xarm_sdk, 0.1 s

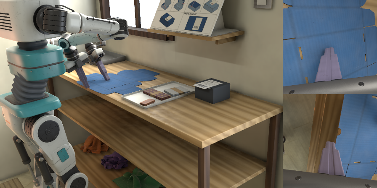R 302 32 832, 31 -2 -95, 95 -5 31, 0. L 480 97 817, 12 -51 -85, -5 -86 51, 0. Base. Camera -541 -1432 1350, 60 73 -33, 75 -65 -6
right.set_servo_cartesian([301.8, 32.0, 831.9, 161.8, 0.2, 87.1])
right.set_gripper_position(0)
left.set_servo_cartesian([480.4, 97.5, 816.8, 148.9, -7.3, 0.8])
left.set_gripper_position(0)
base.move(0.0, 0.0, 0.0)

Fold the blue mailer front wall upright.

right.set_servo_cartesian([304.8, 31.5, 831.9, 161.9, 0.2, 87.1])
left.set_servo_cartesian([478.5, 96.4, 801.5, 149.6, -6.9, 0.7])
left.set_gripper_position(2)
base.move(0.0, 0.1, 0.0)
